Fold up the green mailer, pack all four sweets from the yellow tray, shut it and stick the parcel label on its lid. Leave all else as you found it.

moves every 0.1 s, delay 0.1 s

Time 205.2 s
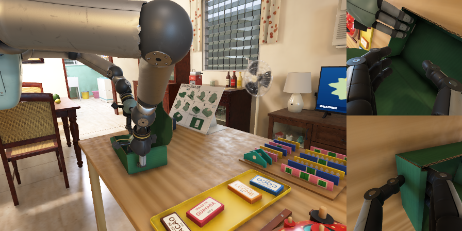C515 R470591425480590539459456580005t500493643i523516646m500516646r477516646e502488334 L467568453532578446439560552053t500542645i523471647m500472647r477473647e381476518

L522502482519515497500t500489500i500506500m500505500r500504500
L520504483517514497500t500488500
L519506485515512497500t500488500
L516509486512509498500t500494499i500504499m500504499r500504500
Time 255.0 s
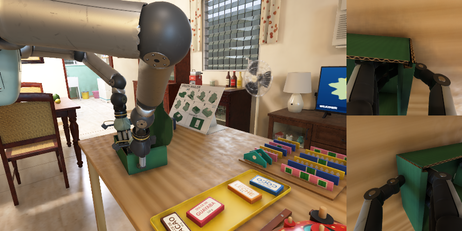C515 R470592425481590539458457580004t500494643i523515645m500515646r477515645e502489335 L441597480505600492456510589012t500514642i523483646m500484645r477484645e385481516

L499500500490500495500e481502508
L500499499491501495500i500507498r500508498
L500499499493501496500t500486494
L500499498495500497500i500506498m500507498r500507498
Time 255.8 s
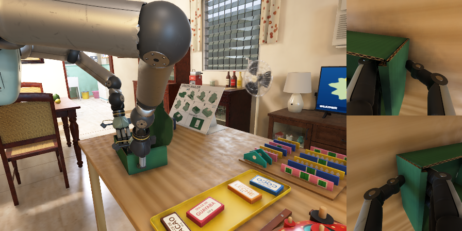C515 R470592425481590539458457580004t500493643i523515645m500515645r477515645e502489335 L440597481512597477457526586004t500510642i523488645m500488645r477489645e376482520

hold
L501499497501500500500i500507497
Rm500486494r500486494 L501500497504500502500
L501500497508500504500
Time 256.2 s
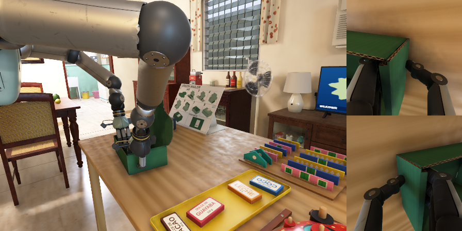C515 R470592425481590539458457580004t500493643i523515645m500515646r477515645e502489335 L440597481511597479457523587004t500510642i523488645m500488645r477489645e377482519

L501501497511500505500
L501501496512500506500
L501501496512500507500t500484493i500508497m500510497r500510497
L501502496512500506500
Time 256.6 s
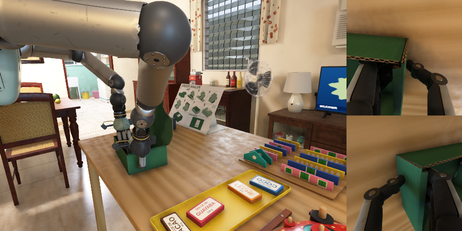C515 R470592426481590539458457580004t500493643i523515645m500515646r477515645e502489335 L440598480502600496456505589004t500511643i523488645m500489645r477489645e388481514

L501502497508500504500
hold
hold
Lt500486494i500504499m500505498r500505498
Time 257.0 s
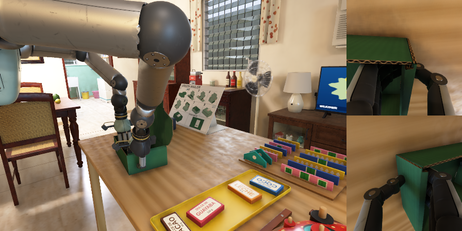C515 R470592426481590539458457580004t500493643i523515645m500515646r477515645e502489335 L441598480499600503455497590004t500512643i523489645m500490645r477490645e393481512

Lt500495498i500502499m500502499r500502499
L500501499t500501500i500499500m500499500r500499500
hold
Lt500501500i500499500m500499500r500499500
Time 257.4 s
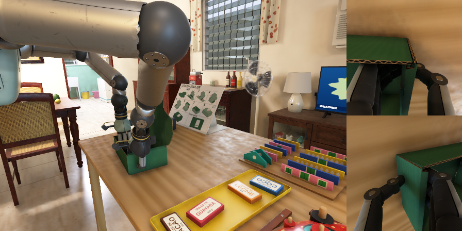C515 R470592426481590539458457580004t500493643i523515645m500515646r477515645e502489335 L441598480499600503456497590007t500514644i523488645m500489645r477489645e393481512

Li500499500m500499500r500499500
Lt500502500i500497500m500497500r500497500
Lt500507500i500492501m500493501r500492501
Lt500511500i500490501m500491501r500490501
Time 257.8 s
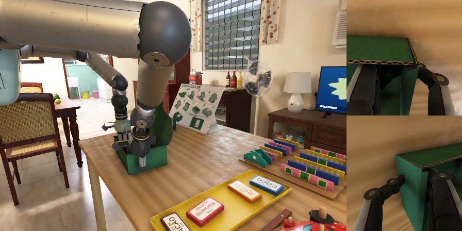C515 R470592425481590539458457580004t500493643i523515645m500515646r477515645e502489335 L441598480499600503456497590012t500516644i523485645m500486645r477486645e393481511

Li500492501m500492501
Lt500506501m500494501
Lt500502501i500498501r500497501
Lr500498500
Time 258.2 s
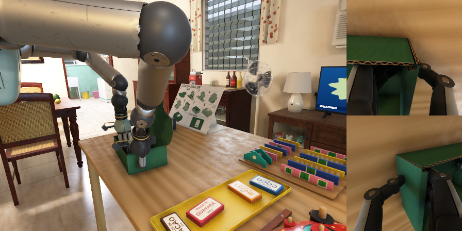C515 R470592426481590539458457580004t500493643i523515645m500515646r477515645e502489335 L441598480499600503456497590029t500525645i523477646m500478647r477478647e393481511

Lr500499500
L499497500
L500484500e500488501
L502470501e498479502
L502462501e495477503
